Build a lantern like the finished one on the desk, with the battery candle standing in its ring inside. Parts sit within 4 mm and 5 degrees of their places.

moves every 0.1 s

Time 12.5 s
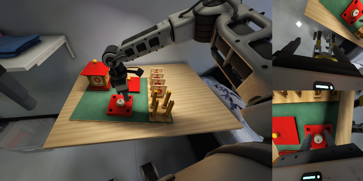C545 R494592332515599502514500401039e549511324 L438539274501600500594499534110e384497229 E481546

R542474498499507506500
R543476498499507506497
R544478497499508506500
R542481497499507505497e554494482
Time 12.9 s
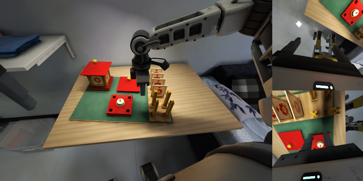C545 R512582331506600500503500400033e574506320 L439539274501600500594499534110e384497229 E481546

R539485498500506505500e548498480
R532491499500505504500e539502482
R524496499500504502500
R514499500500502501500
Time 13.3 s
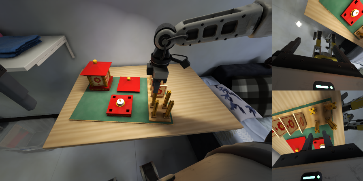C545 R525578331500600500496500400033e592507313 L438539274501600500594499534110e384497229 E481546

R505499500
hold
R500500500
hold
R500505501500500500496
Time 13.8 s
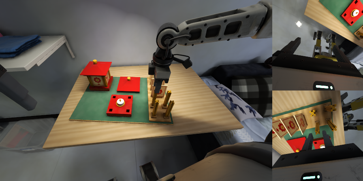C545 R525578331500600500496500400033e593507312 L438539274501600500594499534110e384497229 E481546

R500512501
R500520501
R500527501
R500528500
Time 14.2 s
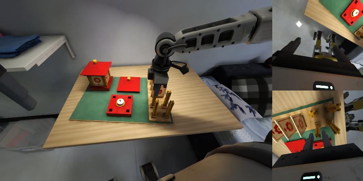C545 R525585331500600500496500400029e592510314 L438539274501600500594499534110e384497229 E481546

R500522500
R500513500
hold
R500501500
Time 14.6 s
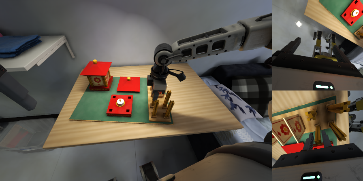C545 R526593331500600500496500400029e591513315 L438539274501600500594499534110e384497229 E481546

R500500500500500500471
hold
hold
hold
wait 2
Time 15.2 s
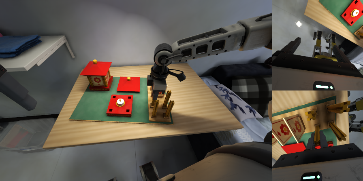C545 R525593331500600500496500400015e591513315 L438539274501600500594499534110e384497229 E481546

R500492500
R499484500
R493482502e494489500
R484485504
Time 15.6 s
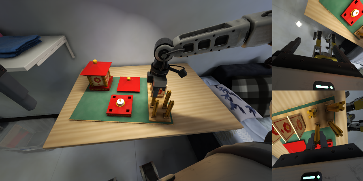C545 R525589331500600500496500400015e591511314 L438539274501600500594499534110e384497229 E481546

R470487507
R459488510
R452490512
R449492513
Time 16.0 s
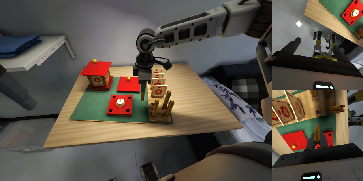C545 R508582336500600500496500400015e576507320 L438539274501600500594499534110e384497229 E481546

R449494513
R449495513e450500507
R449498512e450503504
R450501512e451507501
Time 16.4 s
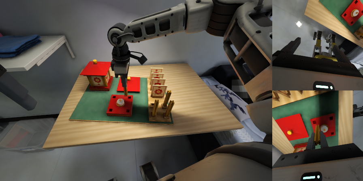C545 R486580341500600500496500400015e554508324 L438539274501600500594500534110e384497229 E481546

R457508511
R466514509
R479516506
R491515503
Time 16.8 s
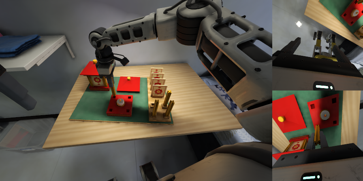C547 R468588341500600500496500400015e535516320 L436541271501600500594499534110e381500225 E481546

R498509501
R500503501
hold
hold
R501502500
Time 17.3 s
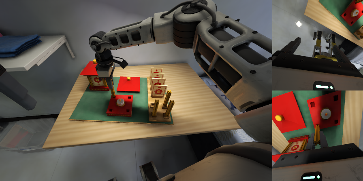C545 R470587345500600500496500400015e537515323 L438538274501600500594499534110e384497229 E481546

R500503500
R500505500
R500506500
R500508500
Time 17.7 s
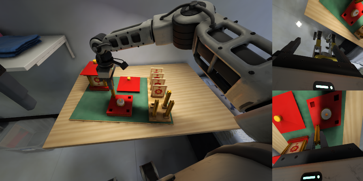C545 R470589345500600500496500400015e537516323 L438538274501600500594499534110e384497229 E481546

R500509500
R500509500
R500509500
R500507500
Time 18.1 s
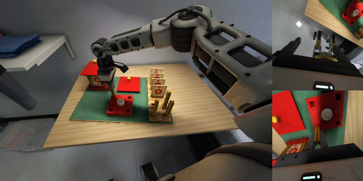C545 R470593345500600500496500400015e536518324 L438538274501600500594499534110e384497229 E481546

R500504500
hold
hold
R500501500500500500510
hold
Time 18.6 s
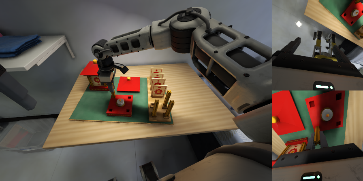C545 R470594345500600500496500400015e536518324 L438538274501600500594499534110e384497229 E481546

hold
hold
R500498500
R500491500
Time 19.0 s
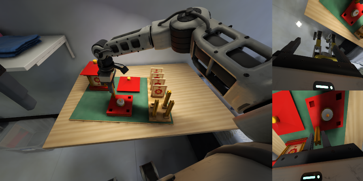C547 R468597341500600500496500400025e534521320 L436541271501600500594499534110e381500225 E481546

R500482500
R500474500
R501471500
R508476499
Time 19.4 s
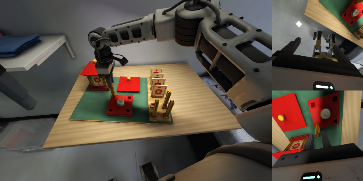C545 R471583345500600500496500400025e538513323 L438538274501600500594499534110e384497229 E481546

R518483496
R532489494
R543492492499500500503e544486500
R549496490e548488498
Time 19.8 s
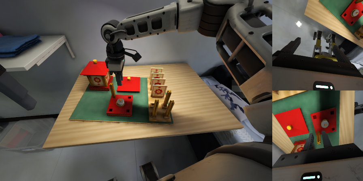C547 R483581338499600500496500400028e549511320 L436541271501600500594499534110e381500225 E481546

R551497489
R551499489
R551499490
R551500490
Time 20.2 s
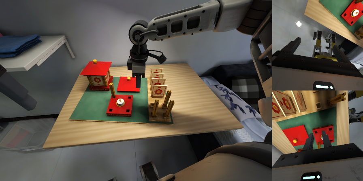C545 R508578337499600500496500400028e573506320 L438539274501600500594499534110e384497229 E481546

R551500489500500499503
R551501489e547504479
R550501490e545506476
R544501491
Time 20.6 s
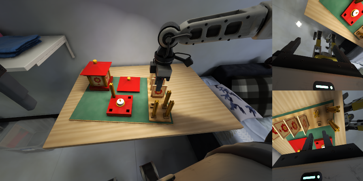C545 R530578333500600500496500400031e594508311 L439539274501600500594499534110e384497229 E481546

R538501492
R529501494
R522501496
R512501498
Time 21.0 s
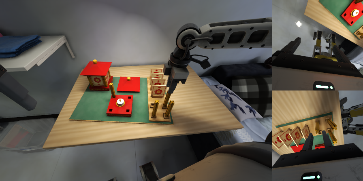C545 R540579331500600500496500400031e606513303 L438539274501600500594499534110e384497229 E481546

hold
hold
hold
R500507500500501500497
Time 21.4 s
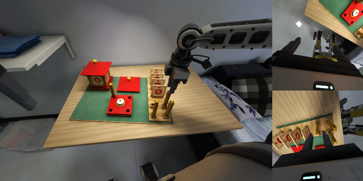C545 R541579330500600500496500400031e607514303 L439539274501600500594499534110e384497229 E481546

R500516500
R500525500
R500528500e500514504
R500524500e499512504
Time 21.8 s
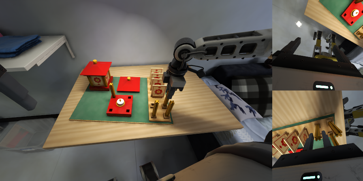C545 R541588330500600500495500400028e607517304 L438539274501600500594499534110e384497229 E481546

R500517500e498506503
R500509500
R500503500
hold
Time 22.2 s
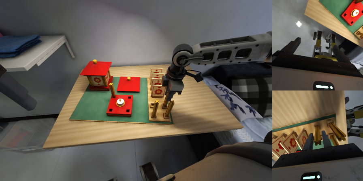C545 R541593330500600500495500400028e606519305 L439539274501600500594499534110e384497229 E481546

R500500501500500500471
hold
R500500500
hold
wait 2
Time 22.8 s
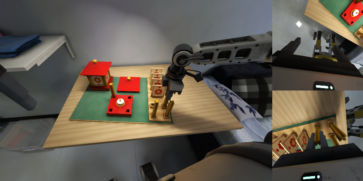C545 R541593330500600500495500400015e606519305 L438539274501600500594499534110e384497229 E481546

R500491500
R499484500
R492483502
R483486505
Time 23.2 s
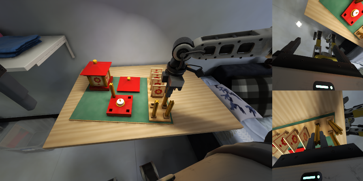C545 R539587331500600500495500400015e606517305 L438539274501600500594499534110e384497229 E481546

R469490509
R457494512
R449496514e453487528
R447498514e450489525
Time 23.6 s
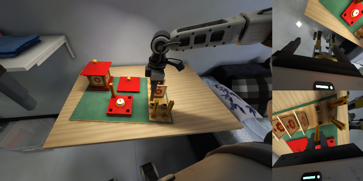C545 R520584336501600499495500400015e590512315 L438539274501600500594500534110e384497229 E481546

R448500514e450494521
R449501514
R453503514
R459505511
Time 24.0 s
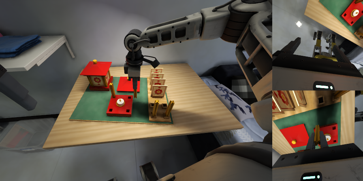C545 R499585342501600499495499400015e568511323 L438539274501600500594499534110e384497229 E481546

R472507508
R484507505
R494505503
R498501501
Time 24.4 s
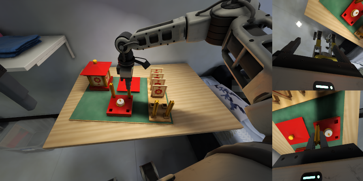C545 R493588344500600500495500400015e560514325 L438539274501600500594499534110e384497229 E481546

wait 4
R501500500
hold
R501500500
hold
hold
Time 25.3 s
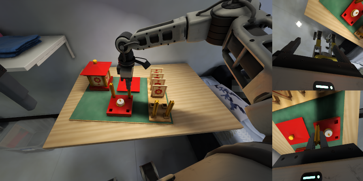C545 R493588344500600500495500400015e560514325 L438539274501600500594499534110e384497229 E481546

hold
R500502500
R500504500
R500505499500500501500
R500506499
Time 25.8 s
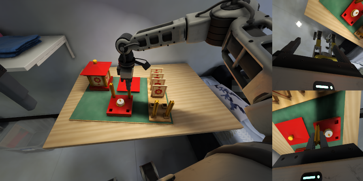C545 R493589344500600500495500400015e560514325 L438539274501600500594499534110e384497229 E481546

R500508500
R500510500
R500509500
R500509500
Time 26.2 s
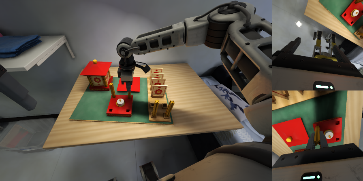C545 R493592344499600500495500400015e560516325 L438539274501600500594499534110e384497229 E481546

R500507500
R500504500
hold
hold
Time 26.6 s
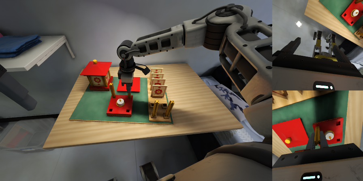C545 R493594344499600500495500400015e560517326 L438539274501600500594499534110e384497229 E481546

R500501500500500500510
hold
hold
hold
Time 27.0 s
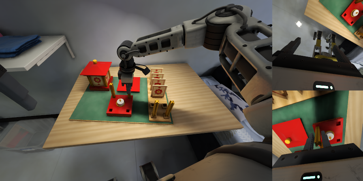C545 R493595344499600500495500400025e560517326 L438539274501600500594499534110e384497229 E481546

R500495500
R500486500
R500476500
R500470500
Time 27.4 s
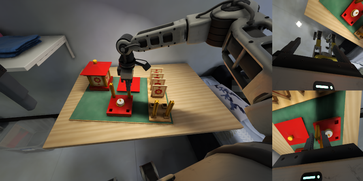C545 R493588344499600500495500400025e560515325 L438539274501600500594499534110e384497229 E481546

R505471496e507482495
R513478490
R523485481500500499503
R533491471
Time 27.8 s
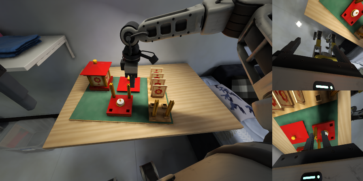C545 R498579339500600500495500400025e567508323 L438539274501600500594499534110e384497229 E481546

R539496466500500500505
R541499465
R539500466
R535501469499500499500
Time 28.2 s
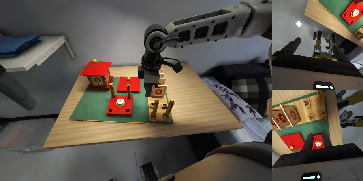C545 R517578323499600501495501400030e586508316 L438539274501600500594499534110e384497229 E481546

R529502475e528502485
R521502482
R512501489
R505501495
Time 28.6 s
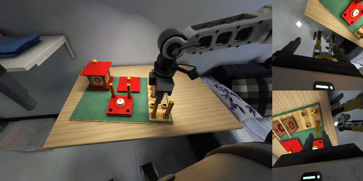C545 R525579316500600500495500400030e595509311 L438539274501600500594499534110e384497229 E481546

hold
hold
hold
R500507500
R500516500500500500497
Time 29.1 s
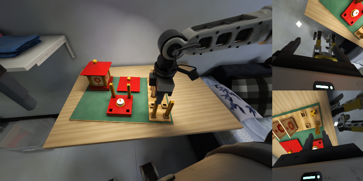C545 R525579316500600500495500400030e595510311 L438539274501600500594499534110e384497229 E481546

R500525501
R500529500
R500524500
R500517500
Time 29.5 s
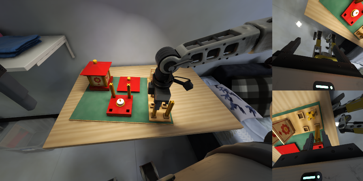C545 R525591316500600500495500400027e594514314 L439539274501600500594499534110e384497229 E481546

R500509500
R500503500
hold
R500499500500499500472
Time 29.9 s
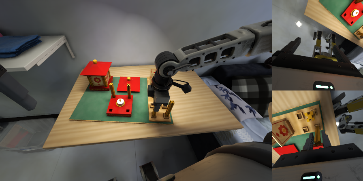C545 R525593316500600500495500400027e593515314 L438539274501600500594499534110e384497229 E481546

hold
R500500500500500500500
hold
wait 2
R500492500
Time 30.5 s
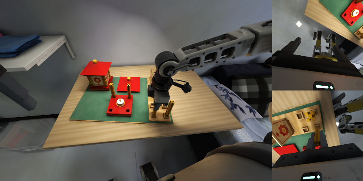C545 R525593316500600500496500400015e593515314 L438539274501600500594499534110e384497229 E481546

R499485500e501491497
R494484501e496489500
R487487501
R473490503
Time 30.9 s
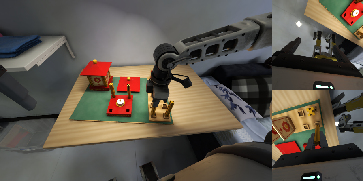C545 R522587316500600500496500400015e591512315 L438539274501600500594499534110e384497229 E481546

R461493505
R453495506
R451497506e451493514
R450499505
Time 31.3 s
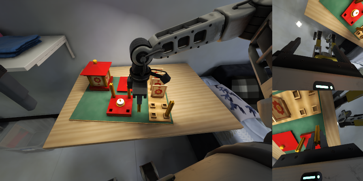C545 R504585318501600500496500400015e572508321 L439539274501600500594500534110e384497229 E481546

R449499505
R450500506
R451502506
R456504505
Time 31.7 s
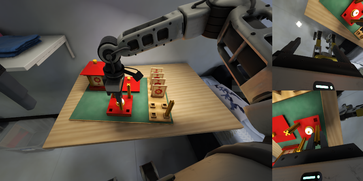C547 R479587317501600499496500400015e548512321 L436541271501600500594499534110e381500225 E481546

R463505504
R475506503
R486506502
R494504502
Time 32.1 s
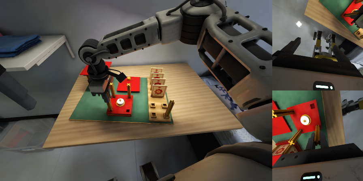C547 R468589318500600500496500400015e537515320 L436541271501600500594499534110e381500225 E481546

R499502501
hold
hold
R500501500500500501500
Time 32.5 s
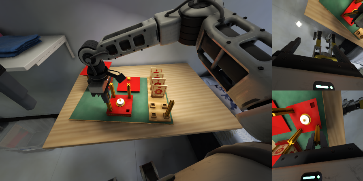C547 R467590319500600500496500400015e537516320 L436541271501600500594499534110e381500225 E481546

R500503500
R501505500
R501506500
R500507500
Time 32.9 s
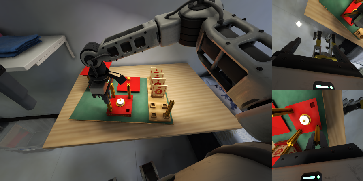C547 R467592319499600500496500400015e537517320 L436541271501600500594499534110e381500225 E481546

R500509500
R500510500
R500510500
R500507500
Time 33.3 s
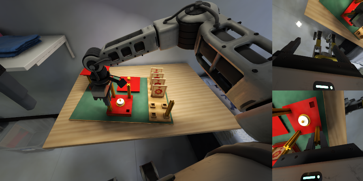C547 R467596319499600500496500400015e536519321 L436541271501600500594499534110e381500225 E481546

R500503500
R500501500
hold
hold
R500500500500501500510
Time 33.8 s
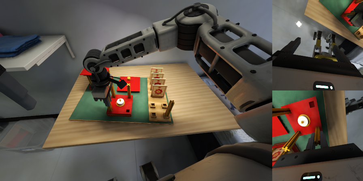C547 R467597319499600500496500400015e536520321 L436541271501600500594499534110e381500225 E481546

hold
R500500500500500500500
hold
R500499500
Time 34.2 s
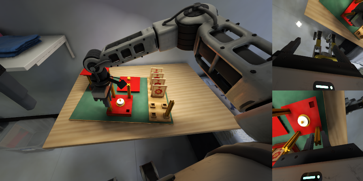C547 R467597319499600500495500400025e536519321 L436541271501600500594499534110e381500225 E481546

R500491500
R500482500e502487498
R500475500
R501473500
